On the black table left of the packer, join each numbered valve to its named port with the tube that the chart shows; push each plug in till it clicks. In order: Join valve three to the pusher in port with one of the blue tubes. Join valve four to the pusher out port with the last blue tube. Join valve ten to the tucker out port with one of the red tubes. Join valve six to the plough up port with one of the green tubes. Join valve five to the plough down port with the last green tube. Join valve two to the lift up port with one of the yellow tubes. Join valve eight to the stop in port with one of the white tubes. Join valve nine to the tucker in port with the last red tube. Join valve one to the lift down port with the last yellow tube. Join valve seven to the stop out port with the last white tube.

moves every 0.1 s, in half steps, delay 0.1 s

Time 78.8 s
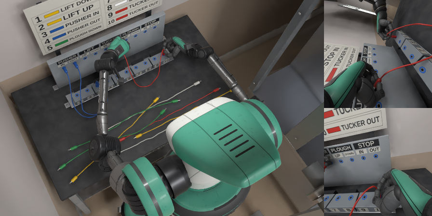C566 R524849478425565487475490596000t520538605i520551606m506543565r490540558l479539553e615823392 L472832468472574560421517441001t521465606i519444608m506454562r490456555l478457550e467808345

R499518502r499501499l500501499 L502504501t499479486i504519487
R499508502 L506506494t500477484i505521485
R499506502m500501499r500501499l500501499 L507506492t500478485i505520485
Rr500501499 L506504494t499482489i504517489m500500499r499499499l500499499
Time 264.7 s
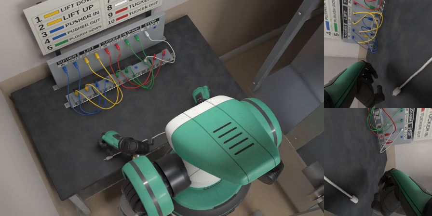C566 R574853419557575533452498588009t518530606i518564608m507544574r490540566l479539560e625828332 L463857358444578471548502412010t517471607i517435608m506456574r490460566l479461560e487829268

R522550471 L519534472e498490480
R510532483 L510526483
hold
R498502499
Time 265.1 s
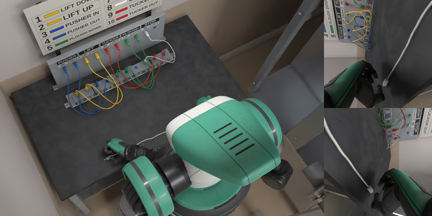C566 R579862413559574532453498588009t518530606i518564608m507544574r490540566l479539560e631823326 L466862352441574468547501412010t517471607i518435608m506456574r490460566l479461560e487827263

hold
hold
R500510500498490499500 L500510500
R501522498497480501500 L498522496499500502500
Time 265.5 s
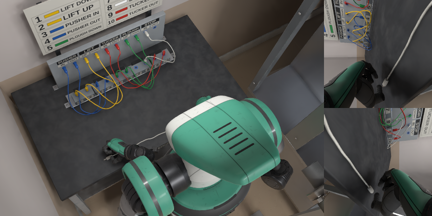C566 R578862413558574533453498588009t518530606i518564608m507544574r490540566l479539560e631823326 L465863353441574468547500412010t517471607i517435608m506456574r490460566l479461560e487827263

R501528498499482502500 L498528496
R501526498 L500526500
R500518500500498500500 L500520500
R500512500 L500512500
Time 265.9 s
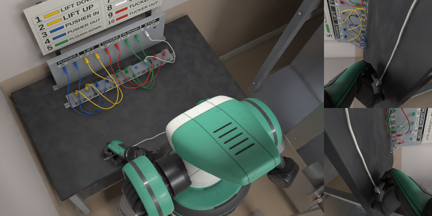C566 R578868413554575538444499583009t518530606i518564608m507544574r490540566l479539560e636820327 L465868352440573468547500412010t517471607i518435608m506456574r490460566l479461560e487827263

R500506500 L500506500
R500504500 L500504500t501500500
Rt500500501
Rt500503501i500497501 L500504500498500499500t501497500i500504500
Rt500504501i500496501 Lt501495500i501505500
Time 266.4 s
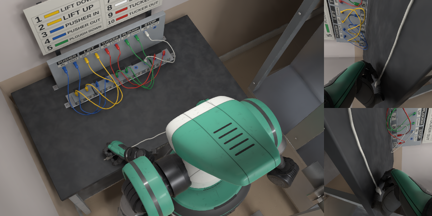C566 R578868413554575538444498583009t517530606i518564607m507544574r490540566l479539560e636820327 L465869352440573468548501412010t517470606i518435608m506456574r490460566l479461560e487827263

Rt501504500i501495500
Rt501503500i501495500 Li501505500
Ri501495500 Li500505500
Rt500502500i500495500 Lt500499500
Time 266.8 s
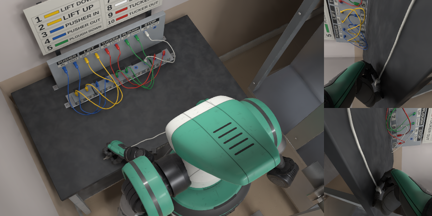C566 R578868413554575538444498583003t517534606i518560608m507544574r490540566l479539560e636820327 L465869353440574468548501412004t517466606i518439608m506456574r490460566l479461560e487827263

Rt501502498i501496498r500501500l500501499 Lt500502500i500501500
Rt502510494i502490494m500500497r500501498l500500498 Lt501494496i501508496m500500498r500500498l500500498
Rt503517489i504484489r500500497l501500497 Lt502486492i503514492m500500497r500500497
Rm500500497r500500497l501500497 Lt503482490i504517490m500500497l501500497
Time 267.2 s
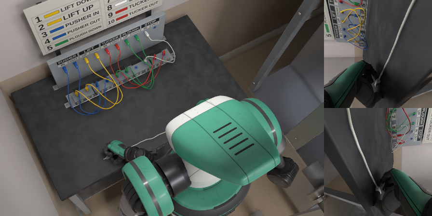C566 R578868413554575538444498583002t517534606i519558607m507544573r490540565l479539559e636820327 L465869353440574468548501412002t517466606i518441607m506456574r490460566l479461559e487827263

R499502497t503519489i504482489m500500497r500500497 L501500498m500500497r500500497
R498496496m500500497r500500497l500500497 L503494499t503482489i504518489m500500497r500500497l501499498
R496486495m500500497 L504486500m500500497l501500498
R495476497m500500497r499500497l500500498 L505476503t502484490i504515490m500500497r500500497l500500498
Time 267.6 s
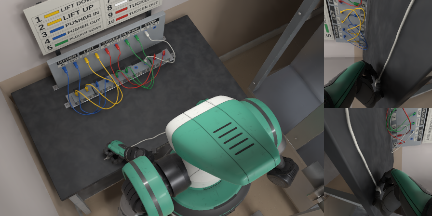C566 R578868413554575538444499583001t518535606i518558608m507544569r491540561l479539556e636820327 L465869352440574468548500412001t518465606i518442608m506456569r491460562l479460556e487827263

R495472497t501514492i503486492m500500497l500501498e501500505 L507472504t501488493i503511493m500500497l500500498
R492472498t500510495i502491495m500500497r500501497l500501498 L509472505t500492496i502508496m500500497r500500497l500500498
R492476498t500508495m500500497l500501498 L507476504m500500497l500499498
R494486499i502492495m500501498r500501498 L503486502r499499498l500499498
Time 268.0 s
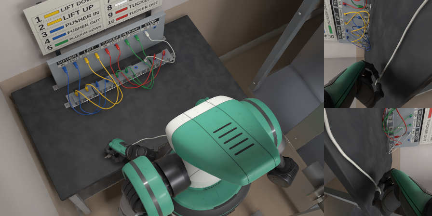C566 R577863412554575538444499583002t518534606i518558608m507544565r490540558l479540553e636820327 L467863353440574468548500412001t518465606i522442608m506456566r491460559l479460554e488828264

Rm500501498r499501499l500501499 Lm500499498
hold
Lr500498499l500499499
R495494504i501492496r500502499l500501499
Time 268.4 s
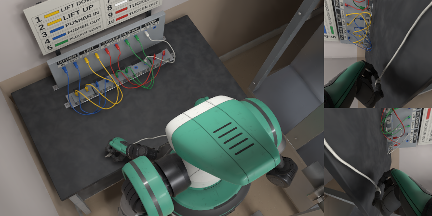C566 R576861412554575538444499583002t518534606i519558608m507545562r490541556l478541551e635821327 L467862353440574468548500412002t517465606i519442608m506456563r490459557l479459552e489828264

R476478518
R455462534 L504494509
R441450549 L512482530
R435442559e432552581 L524470554501500498500
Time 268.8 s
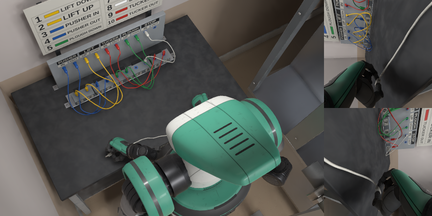C566 R571856416554575538444499583002t517534606i519558608m507545562r490543556l478542551e629825330 L468861354440574468548500412002t517465606i519442608m506455563r490458556l478458551e489828265

R438440566500498500500e437544600 L531458574502502492500
R446442568499492502500 L534452585504504486500
R455452562501478503500 L531452585509504477500
R461458551501468505500t501510495i501490494 L527454581514504469500
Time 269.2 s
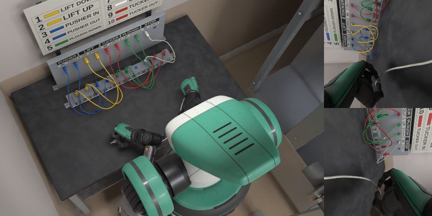C566 R558844429554575539442499581002t517534606i519558608m507545562r490543556l478542550e614835348 L474853368444577469546499411002t517465606i519442608m506455563r490458556l478458551e495835281

R468464544501462505500t502512494i502489493 L525456577513506466500t502491495i501510494r500499500
R473468542503462506500t502514493i502487492 L524456579513506466500t502489494i501512493e521502584
R475470543503462506500t502516491i502485490 L523456580514506464500t502491495i501510494e496496586
R474470545501462505500t503517491i500483489 L523458580514506464500e467490585
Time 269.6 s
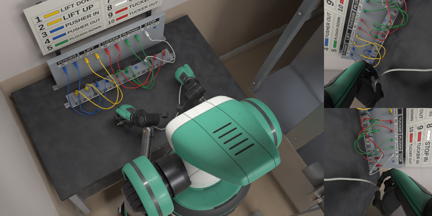C566 R550836440540576552423496564001t517535606i522558608m507545562r490543556l478542550e614835359 L480844386464591479543496410002t518465606i518442608m506455563r490457556l478458551e501837300

R473472547501462505500t503517490i500482488 L520460581514506464500t501488493i502511493e451484580
R472474544501462505500i502482487 L518460580514506464500t501486492i503513492e447478575
R474474545500462507500t504518489 L518458580514504464500t501484491i503515491e447472571
R474476545500462507500 L518460580514504464500t502482489i504516489e448468565
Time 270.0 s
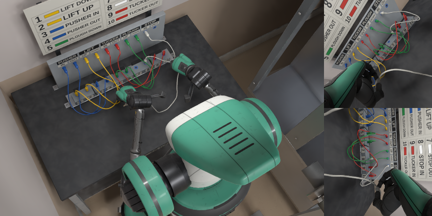C566 R543829450521576562409493540002t517535606i519558608m507545562r490543556l478542550e617832370 L486836404488599489537494407002t518465606i518442608m506455563r490457556l478458551e492834318

R475478548501462505500 L518460580514506464500t502481488i504518488e448462558
R475480548501462505500 L517462582514506464500e449460551
R474480549500462507500 L514462582512504463500e451456548
R474486549500462507500 L513464581512504463500e453454545
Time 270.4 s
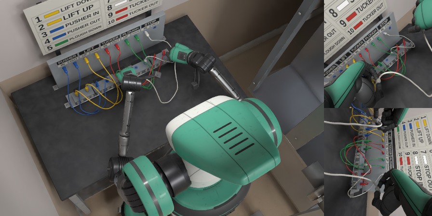C566 R537824460501575566401490513002t519534607i518558608m507545562r490543556l478542550e620827382 L491827423514599498531494405002t518465606i518442608m506455563r490457556l478458551e481826331

R473490551501462505500 L512466583514504464500e456452539
R473496551501462505500 L510470587514504464500e458450536
R473502551500462507500 L504478588514504464500e463448536
R474512549500462507500 L497496584514504464500e469456529
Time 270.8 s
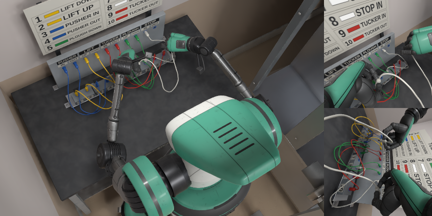C566 R529821472477574563403486482002t519534607i518558608m507545562r490543556l478542550e618819397 L496818444542591506525494403002t518465606i519442608m506455563r490457556l478458551e470811343

R474518549501462505500 L489532570515502462500e480476511
R472526548501464505500 L482566550514502464500e493498496
R470532552501470505500 L481590528513502466500e510518487
R467536553501478503500t501519487i504483488 L487602514512502472500
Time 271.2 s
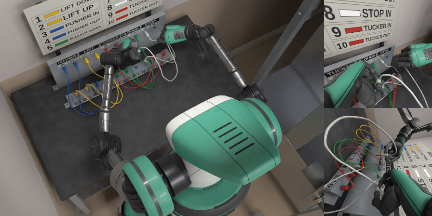C566 R523824482460573556411483459002t519534607i518558608m507545562r490543556l478542550e611815403 L495823457562578511521497402002t518465606i519442608m506455563r490457556l478458551e468808345

R471530546 L491604504507500483500
R481522533 L496592500504498493500
R493510517 L499574497
Rt500519488 L501566494497498498500
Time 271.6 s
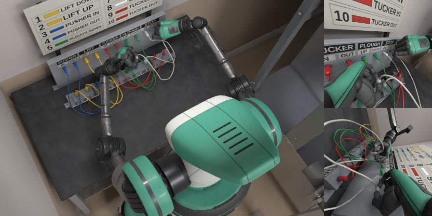C566 R516831492454572552415482450002t519534607i518558608m507545562r490543556l478542550e599810410 L494841459572567515519501402002t518465606i519442608m506455563r490457556l478458551e473812345

R501502503t500514491i503487491 L498538499
Rt499510494i502491494m500501499r500501499
Rt499508495i502492495 Lt502480488
Rm499500500 Lt501485491i503515491m500499499r499500499
